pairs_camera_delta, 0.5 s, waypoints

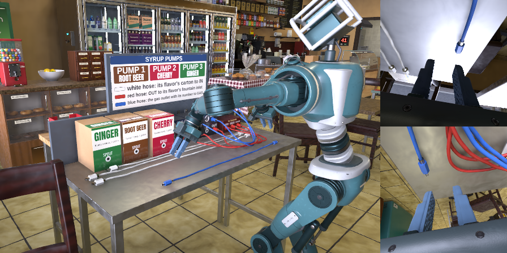R 415 -6 1604, 36 68 63, -74 -20 64, 28. L -58 105 1177, -48 87 -9, 60 25 -76, 28. Base. Camera 1326, 2 -96 -27

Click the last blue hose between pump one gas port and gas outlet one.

R: position x=+17 y=+47 z=-14 rotation rx=+0.1 ry=+5.3 rz=+1.4 | L: position x=-9 y=+51 z=-20 rotation rx=+0.0 ry=-5.1 rz=-1.5 | base forward=+0 left=+0 turn_left=+0.0
